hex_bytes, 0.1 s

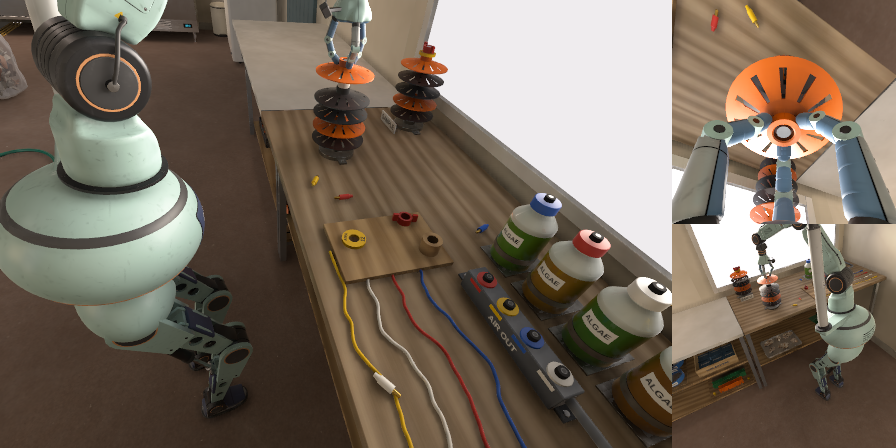R 54 256 909, 0 100 0, -27 0 96, 32, tips 0 -24 146, 20 12 146, -21 12 146. Base. Camera 1324, 7 67 74, 99 -10 0

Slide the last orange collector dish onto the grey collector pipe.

800801857800800800E09800800800800800800800800800800800800
